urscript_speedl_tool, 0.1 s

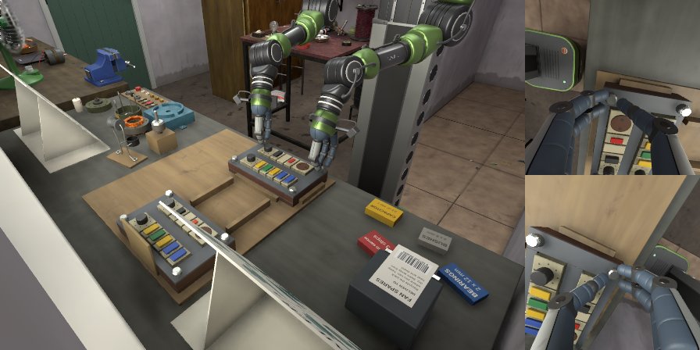R -13 483 865, 0 100 0, 23 0 97, 12, tips 0 -14 145, 12 16 147, -12 15 146. L 144 484 716, 0 100 0, -63 0 -78, 13, tips 0 15 145, 12 -14 147, -12 -16 147. Base. Camera 558, -2 59 81, 100 3 0

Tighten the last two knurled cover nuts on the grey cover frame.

speedl(in_tool([-0.008, 0.004, 0.001, 0.02, -0.03, -0.90]), a=5) # right
rq_move(226) # right
set_thumb([0.000, 0.000, 0.000]) # right
set_index([0.000, 0.000, 0.000]) # right
set_middle([0.000, 0.000, 0.000]) # right
speedl(in_tool([0.002, 0.002, 0.007, 0.05, 0.03, -1.80]), a=5) # left
rq_move(224) # left
set_thumb([0.000, 0.000, 0.000]) # left
set_index([0.000, 0.000, 0.000]) # left
set_middle([0.000, 0.000, 0.000]) # left
set_base([0.000, 0.000, 0.00])
